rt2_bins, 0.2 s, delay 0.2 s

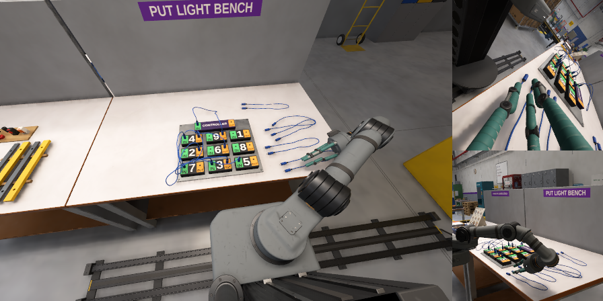R 359 -283 50, -16 89 -43, -6 43 90, 29. Base. Head -8 55. Camera 11 159 714, 57 -8 -82, -14 -99 0

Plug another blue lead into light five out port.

0 122 155 118 129 128 127 197 128 128 128 128 128
